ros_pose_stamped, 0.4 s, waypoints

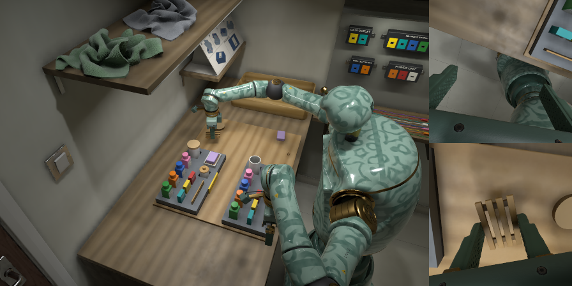R 653 -303 69, 0 -3 -100, 21 -98 3, 45. L 319 265 230, 0 0 -100, 0 -100 0, 110. Base. Camera 328 828 1058, 20 -72 -67, -97 -24 -3
right_pose: {position: {x: 0.6532, y: -0.3029, z: 0.0685}, orientation: {x: 0.994, y: 0.108, z: -0.002, w: 0.013}}
right_gripper: {position: 0.0453}
left_pose: {position: {x: 0.3187, y: 0.2653, z: 0.2302}, orientation: {x: 1.000, y: 0.000, z: -0.001, w: 0.000}}
left_gripper: {position: 0.1100}
base: {forward: 0.0000, left: 0.0000, turn_left: 0.000}

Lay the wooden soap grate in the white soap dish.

right_pose: {position: {x: 0.5591, y: -0.2461, z: 0.1416}, orientation: {x: 0.960, y: 0.278, z: -0.011, w: 0.021}}
right_gripper: {position: 0.0413}
left_pose: {position: {x: 0.3185, y: 0.2658, z: 0.2302}, orientation: {x: 1.000, y: 0.000, z: -0.001, w: 0.000}}
